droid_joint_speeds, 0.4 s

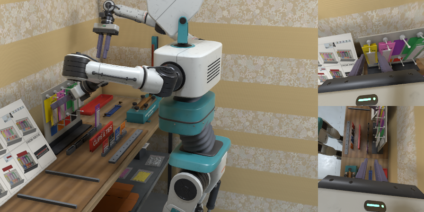R joints 113 26 -103 41 -51 98 -73, 598 -206 1166, -2 41 -91, 100 3 0, 26. L joints 109 42 -121 124 32 -75 107, 575 196 1036, 83 11 -54, 13 -99 0, 48. Torso joints 394. Base. Camera -508 1488 1623, 39 -85 -34, -91 -42 1

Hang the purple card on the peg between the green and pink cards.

[0.00, 0.00, 0.00, 0.01, 0.00, 0.00, 0.00, 0.80, 0.00, 0.01, 0.01, 0.06, -0.01, -0.04, 0.02, 0.62, 0.000, 0.000, 0.000, 0.000]
